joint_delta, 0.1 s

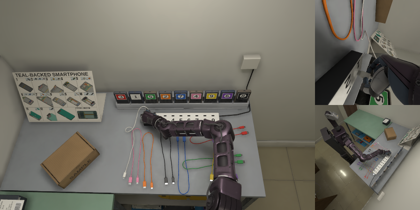R joints 21 78 -43 88 -2 -34 28, 501 -573 60, 27 -81 -51, 96 29 5, 5, tips 15 26 90, 15 51 91, 5 37 54, -8 35 48, -18 34 44. Torso joints 668. Base. Camera 160 25 1240, 23 -47 -85, -95 -31 -8

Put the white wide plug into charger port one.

R500499500498499501501495t504523486i505479484m500500501r500500501l501500500 B500500500
